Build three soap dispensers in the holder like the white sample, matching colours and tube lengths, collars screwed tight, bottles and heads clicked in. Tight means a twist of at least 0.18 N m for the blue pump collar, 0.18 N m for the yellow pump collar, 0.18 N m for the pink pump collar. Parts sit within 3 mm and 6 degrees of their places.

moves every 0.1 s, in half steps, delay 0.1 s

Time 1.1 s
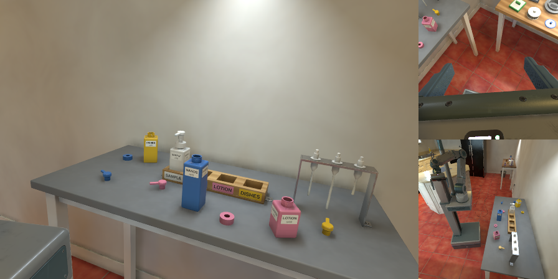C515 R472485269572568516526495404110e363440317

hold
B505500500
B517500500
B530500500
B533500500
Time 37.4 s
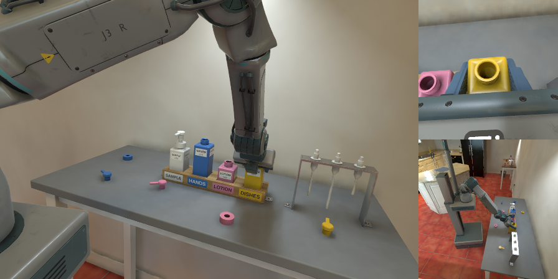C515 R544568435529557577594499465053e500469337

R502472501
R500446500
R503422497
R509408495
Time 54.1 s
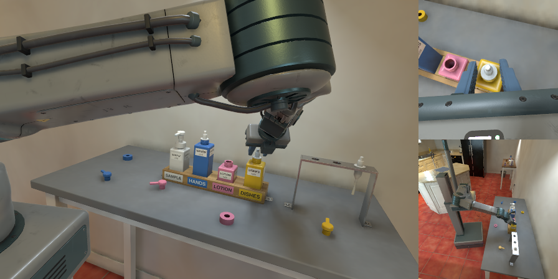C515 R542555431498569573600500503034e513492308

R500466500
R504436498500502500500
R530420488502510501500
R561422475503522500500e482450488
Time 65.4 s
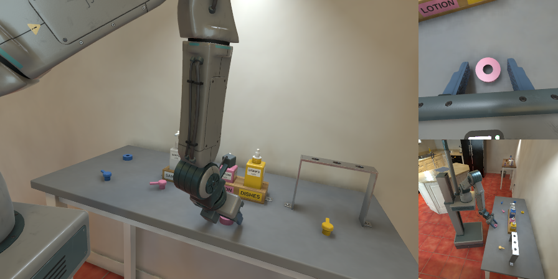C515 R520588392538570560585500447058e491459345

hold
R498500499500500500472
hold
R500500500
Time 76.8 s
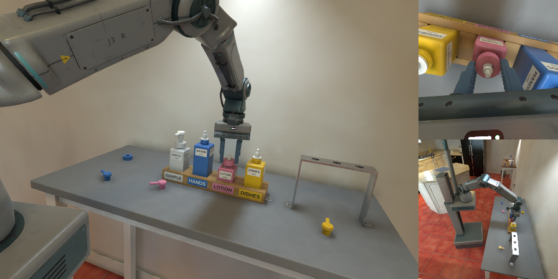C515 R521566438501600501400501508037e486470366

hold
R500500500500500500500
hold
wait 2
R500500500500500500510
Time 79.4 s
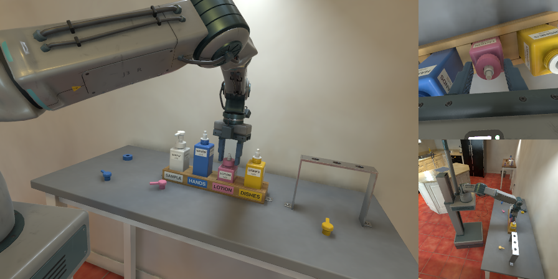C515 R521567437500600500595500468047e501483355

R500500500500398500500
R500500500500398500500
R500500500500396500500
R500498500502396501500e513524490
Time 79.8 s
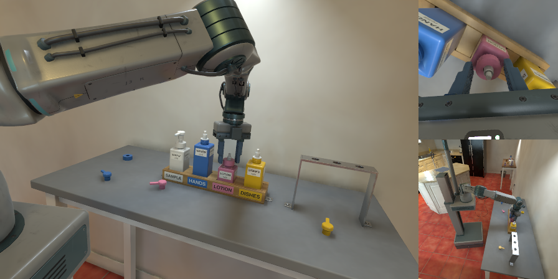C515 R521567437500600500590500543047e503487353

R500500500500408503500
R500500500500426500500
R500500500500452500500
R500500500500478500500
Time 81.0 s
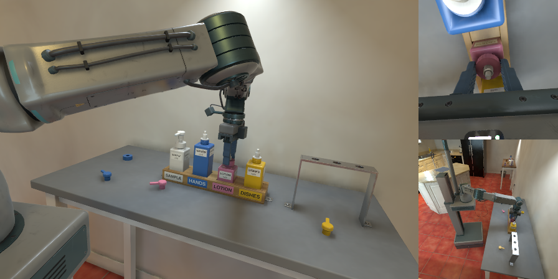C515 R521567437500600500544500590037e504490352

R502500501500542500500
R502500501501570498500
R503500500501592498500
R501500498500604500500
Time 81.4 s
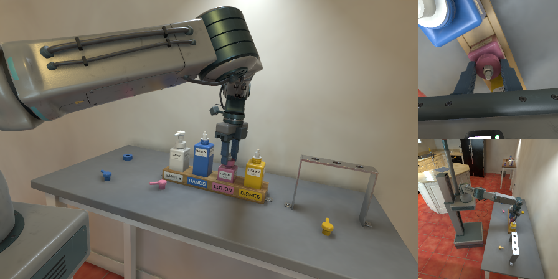C515 R521567437500600500580500560037e503488353

R501500498498606499500
R501500498498606499500e492484504
R500500497498606499500
R501502496498606499500
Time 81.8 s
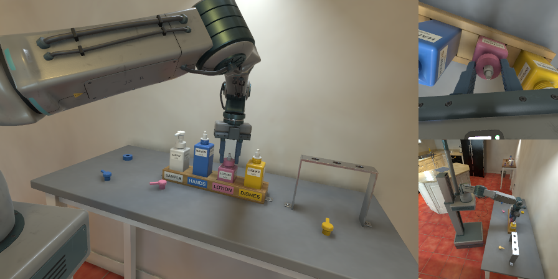C515 R521567437499600500599501485037e501484354

R501502496498608499500
R499502494498608499500
R499502494497606497500
R498502493496606499500
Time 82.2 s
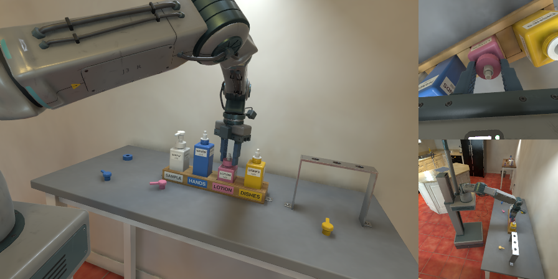C515 R521567437500600501558501419037e498479356

R498502493496606499500
R497502495496606499500
R495502493497606500500
R495502493496606502500
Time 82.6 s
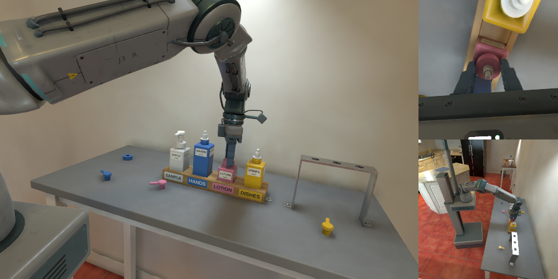C515 R521567437501600502483502401037e494475358

R495502493496606502500e485490516
R495502493496590502500
R495502493496566502500
R495502493496548502500
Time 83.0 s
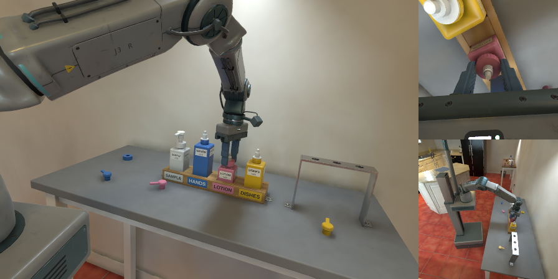C515 R521567437501600502426502432037e491472361

R495502493496542502500
R494502495496538502500
R494502495497534503500
R495502496499532502500
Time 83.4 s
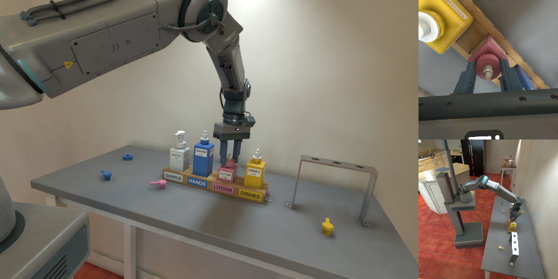C515 R521567437501600501411501454037e490471362

R495502496499530502500
R494502498499522502500
hold
hold
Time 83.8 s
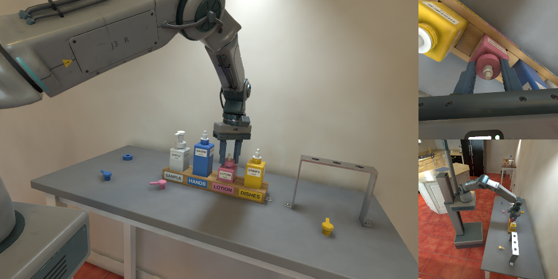C515 R521567437501600501406501467037e489471363

R495502496499504502521
R495496496
R497470500
R498440506
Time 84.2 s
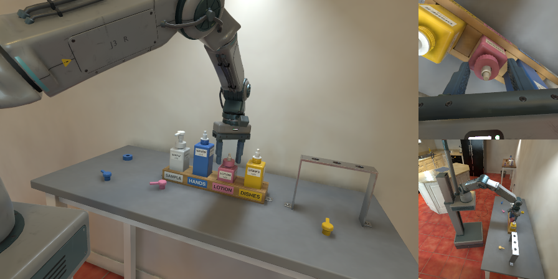C515 R521565437500600500405500468058e488470363

R492414519497494500500e488480498
R487404538496482499500e490496510
R480430569489458494500e479528552
R473466594482432488500
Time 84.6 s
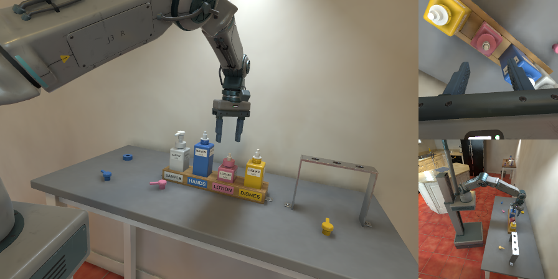C515 R518546444502600497411500454058e485469367

R466506609478422482500
R466534606478422480500
R463548596480424474500
R460550588484426469500
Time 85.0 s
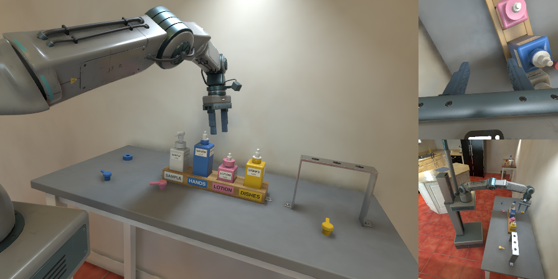C515 R511551467522597487450500413058e471488390

R453548578489430468500
R448546568492434468500
R442546559496438466500
R434546550501438467500
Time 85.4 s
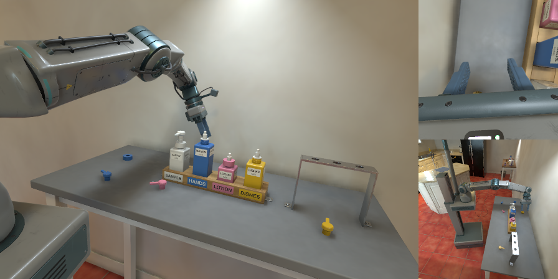C515 R500561482548588498497500400058e460490397

R433546541505440468500
R436546535507442469500
R442548530510446472500
R453548526510454478500
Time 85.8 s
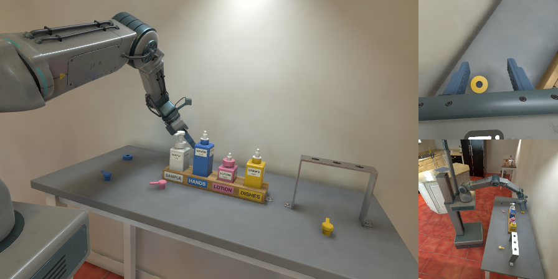C515 R486571490562573527539500408058e452483398

R469546516507470488500
R482540509502486494500
R495524503
R500508500501500498500
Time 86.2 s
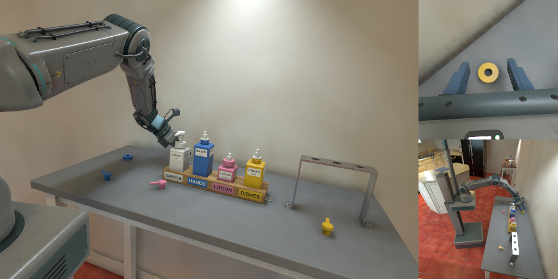C515 R481579492563568537552499415058e449486400

hold
R500498500
R500502500
R500520503
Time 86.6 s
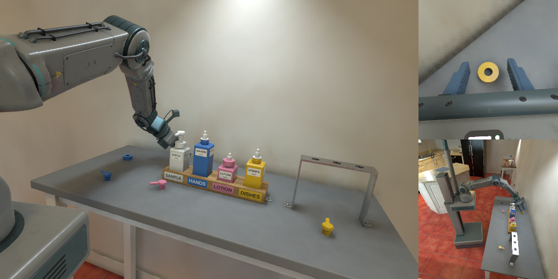C515 R481579492563568538552500414058e449486400

R502536504
R503538505
R503528503
R503514500
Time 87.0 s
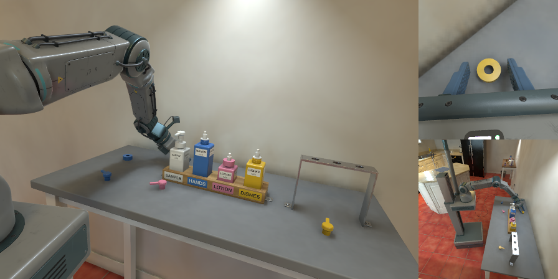C515 R482586493563568538552500414058e449492402

hold
R500500500
hold
R500500500500500500472
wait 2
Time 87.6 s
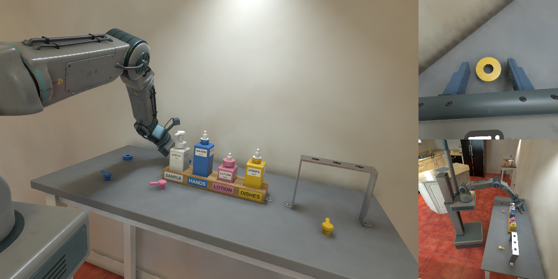C515 R482587493563568538552500414037e449492402

hold
R500494500
R500470500500500500492
R504440498
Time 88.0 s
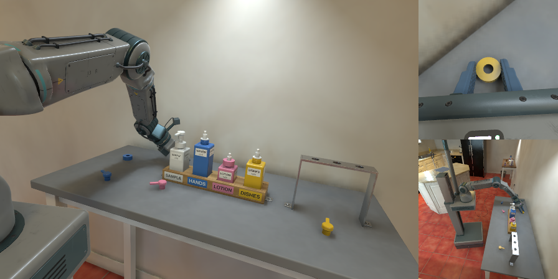C515 R482585493563568538552500414037e449490402

R509412495
R518396491499498502500
R530388485499488502500
R543392478500476500500
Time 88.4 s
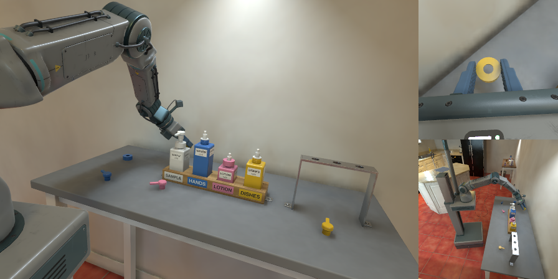C515 R486563491561568540555500416037e452475394

R563410466502470501500
R582432456500466503500
R594460447500464500500
R597480440500464500500
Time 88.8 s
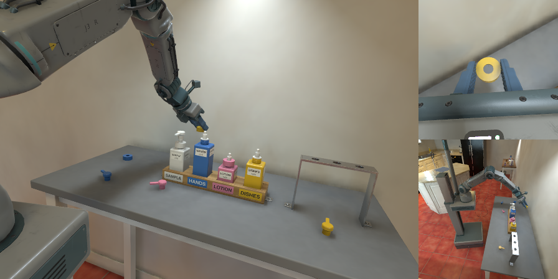C515 R503548482550568554574500432037e463459378

R593490429500464500500
R588490419500466503500e556474421
R577490411500466503500e546476424
R569490404502464501500e526474436
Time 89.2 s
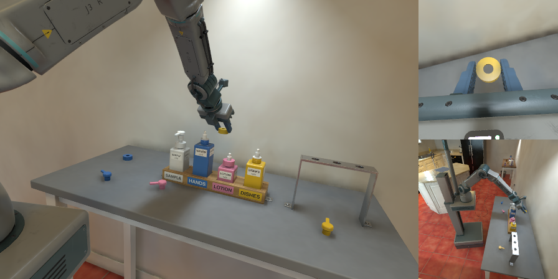C515 R522546465534568565589500454037e475453362

R559492398500464500500
R551494392500464500500
R548494390502466501500
R545492390500466503500
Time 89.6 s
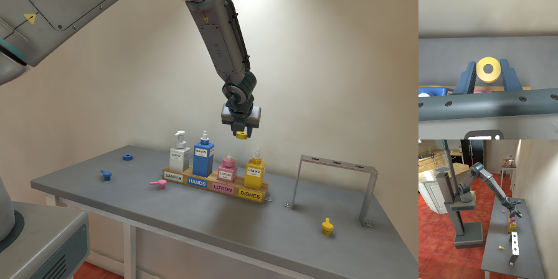C515 R534544442516568572598499479037e480449348

R538494399499468502500
R532496410500472500500
R524506432502478501500
R518512455502486501500
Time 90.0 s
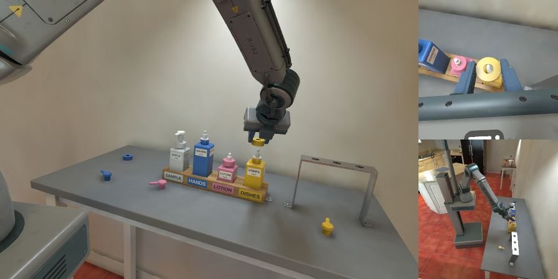C515 R541543422500568573600500500037e484450339

R509512479500494500500
hold
hold
hold
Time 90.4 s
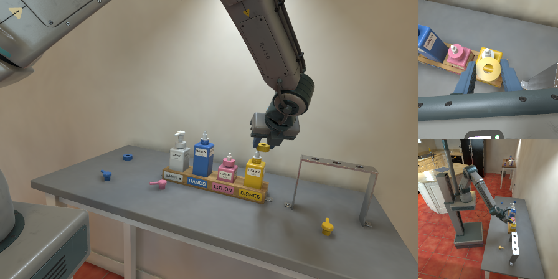C515 R543545420498568573600500503037e486451338

hold
R497502516
R498504532
R498508537
R498510534
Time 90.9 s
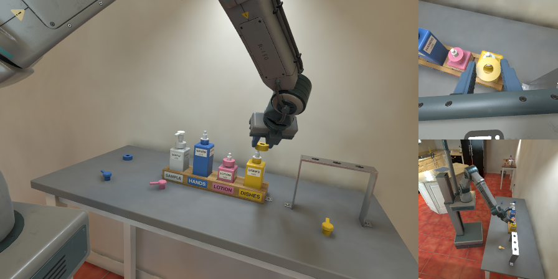C515 R542546424498568573600500502037e486452341

R498510532500500500500
R499514527
R501522518
R499526507
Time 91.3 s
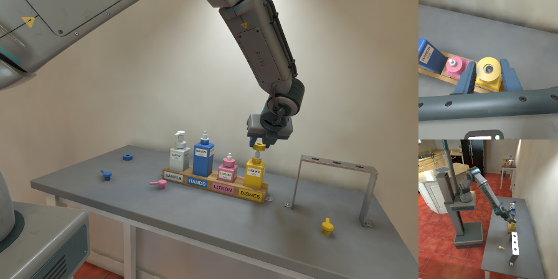C515 R542549430498568573600500503037e488456345

R499524502
R500520500
R500518500
R500516500
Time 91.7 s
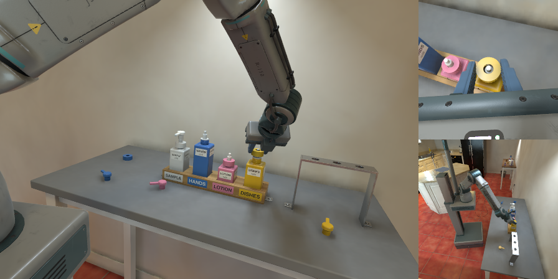C515 R542554431498568573600500502037e490458345

R498514499
R498512499
R500508500
hold
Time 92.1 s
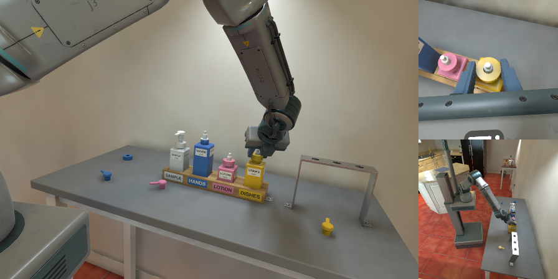C515 R542556431498568573600499503037e491460345

hold
R500502500499500502517
hold
hold
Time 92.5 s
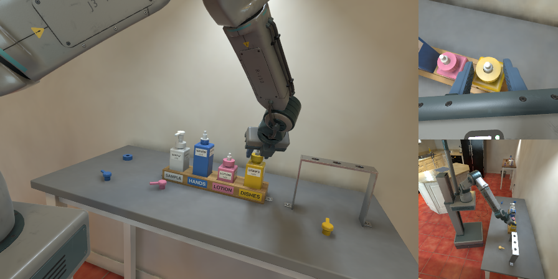C515 R542557431498568573600500503054e491460345

hold
R500498500496494499500
R499500502486484499500
R499502502480478499500
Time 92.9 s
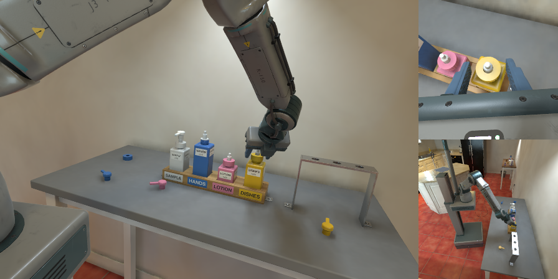C515 R542557431494572569600500508054e490460348

R498502499478476498500
R500500497475470496500
R500500497471464492500
R498502499469456488500
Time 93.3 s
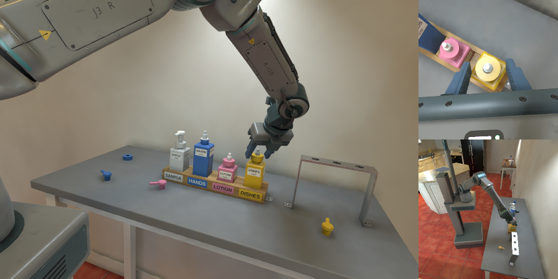C515 R542557431484584552595500530054e488464357

R498504496469446485500
R501504496468438482500
R501504496472434480500
R500502497479430478500
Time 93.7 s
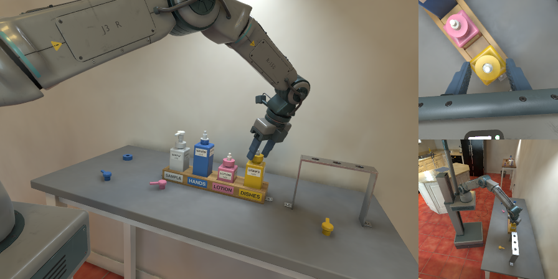C515 R541558430479595523573500569054e487473368

R500502497483424476500
R501500498488416477500
R501502498492410481500
R501502498498406483500
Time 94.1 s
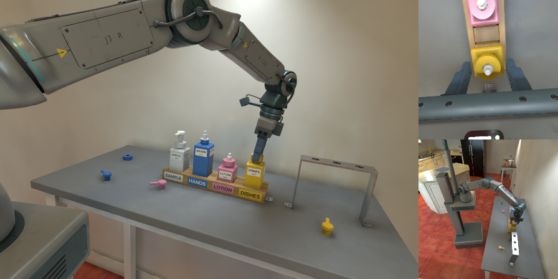C515 R542558429488599503519500598054e484476373

R501500498501402486500
R500500500502400488500
R500502500503398493500
R500500500504398495500
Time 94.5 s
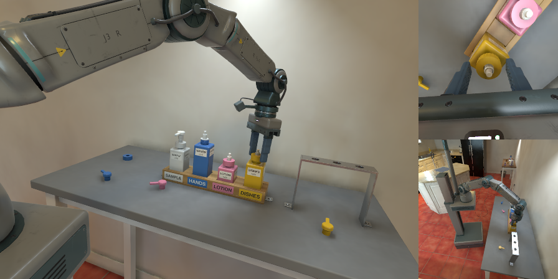C515 R542558429498600499439500579054e483473372

R500498500504398498500
R500500500503398500500e518498478
R500502500503398500500
R500500500503398500500
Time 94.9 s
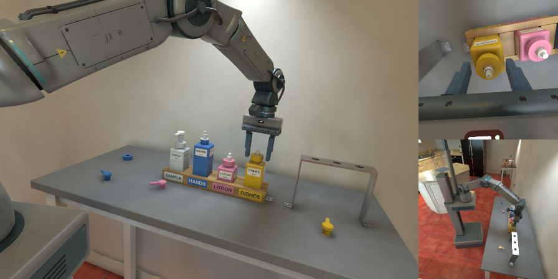C515 R542558429500600500403500524054e486472368

R499498502502396501500
R499500502500396500500
R500502500500398500500
R500500500502398501500
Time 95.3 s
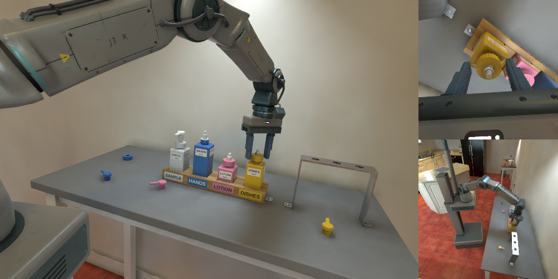C515 R542558429500600499414500450054e489472364

R500498500502398501500
R500498500502398501500
R497500500502396501500
R500500500500398500500
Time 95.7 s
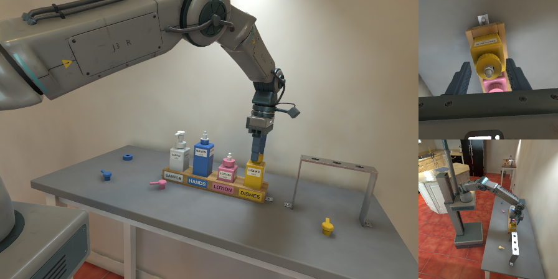C515 R542558429500600500473500404054e492474361

R500500500500400500500
R500500500502410501500
R500500500502424501500
R500500500500438500500
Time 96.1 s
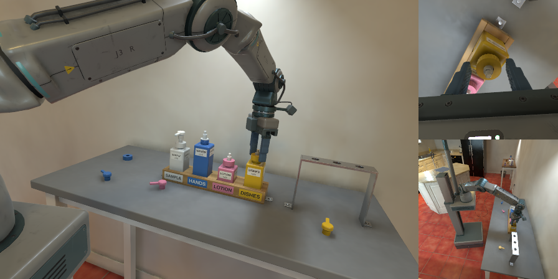C515 R542558429500600500539500408054e495476359

R499500502501450498500
R499500502502466501500
hold
R500500500500498500500
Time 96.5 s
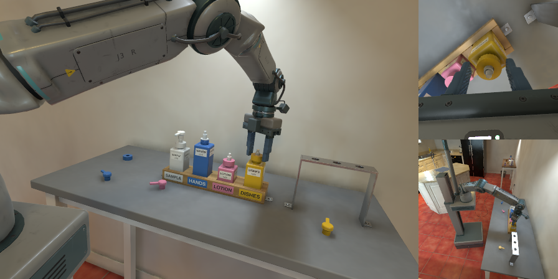C515 R542558429499600500562500421054e496477358

hold
hold
R500500500500500500500
R500500500500500500476
hold
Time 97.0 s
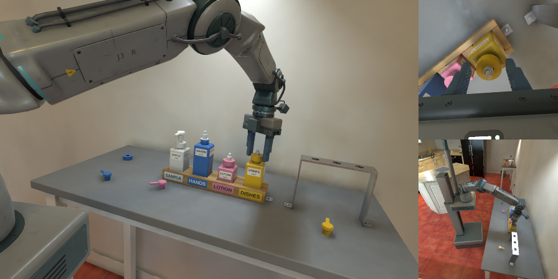C515 R542558429500600500562500421054e496476358

hold
hold
R499500502500504500500
R500500500500526500492e501502498
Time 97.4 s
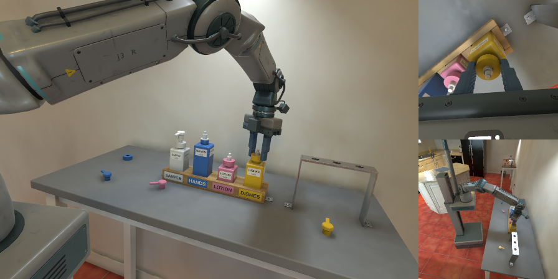C515 R542558429500600500561500420037e495476358

R500500500500554500500
R500500500500580500500
R500500500500596500500
R501500498498604499500
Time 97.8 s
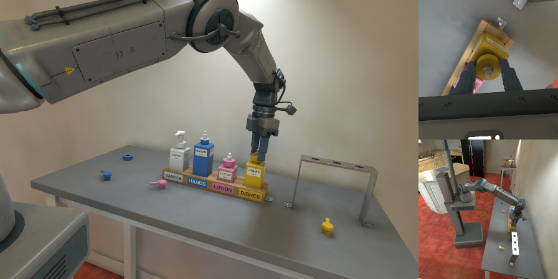C515 R542558429500600500510500401037e494475359

R501500498498606499500
R501500498498606499500
R501500498498606499500
R501500498498606499500
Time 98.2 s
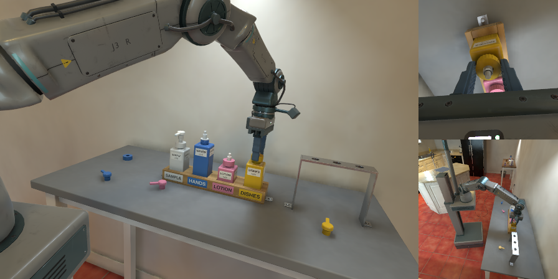C515 R542558429500600501436500423037e490473363

R501500498497606500500
R501502498497606500500
R503502497497606500500e488498511
R501502496499606502500
